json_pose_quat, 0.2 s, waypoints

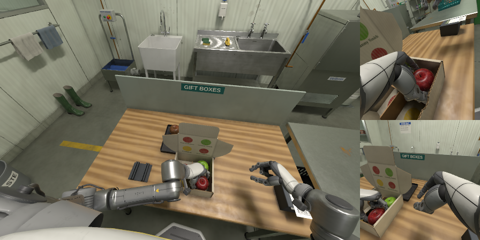R 427 -223 206, 12 60 -79, 97 9 22, 6, tips 16 35 135, 17 66 136, 7 47 80, -11 44 71. L 395 -24 59, -10 -25 -96, -77 63 -9, 44, tips 12 -10 134, 17 -91 136, 7 -49 68, -11 -46 60. Camera 131 17 778, 66 17 -73, 24 -97 0
{"right": {"position": [0.427, -0.223, 0.206], "rotation": [0.153, -0.612, -0.723, -0.282], "gripper": 0.006, "thumb": [0.016, 0.035, 0.135], "index": [0.017, 0.066, 0.136], "middle": [0.007, 0.047, 0.080], "ring": [-0.011, 0.044, 0.071]}, "left": {"position": [0.395, -0.024, 0.059], "rotation": [0.097, 0.421, -0.897, 0.093], "gripper": 0.044, "thumb": [0.012, -0.010, 0.134], "index": [0.017, -0.091, 0.136], "middle": [0.007, -0.049, 0.068], "ring": [-0.011, -0.046, 0.060]}}

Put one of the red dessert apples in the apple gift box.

{"right": {"thumb": [0.016, 0.034, 0.135], "middle": [0.007, 0.048, 0.080]}, "left": {"position": [0.394, -0.024, 0.053], "rotation": [0.102, 0.422, -0.896, 0.094], "gripper": 0.028, "thumb": [0.011, -0.025, 0.133], "index": [0.018, -0.077, 0.134], "middle": [0.007, -0.047, 0.069]}}
